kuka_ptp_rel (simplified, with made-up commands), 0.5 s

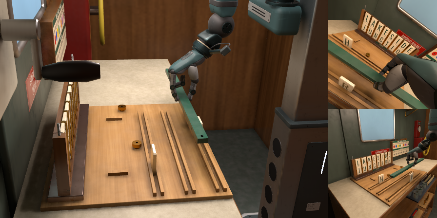R joints -102 52 127 -37 16, -60 440 120, -17 0 -99, 1 100 0, 14, tips 15 25 125, 16 62 126, 7 45 63. Torso joints 866. Base. Camera -1122 667 597, 89 -15 -43, -15 -99 3

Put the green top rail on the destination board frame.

PTP_REL {A1 -0.38, A2 0.02, A3 -0.11, A4 0.13, A5 0.20}
GRIP(0.0)
SET_base({forward -33.9, left 0.0, turn_left -0.01})
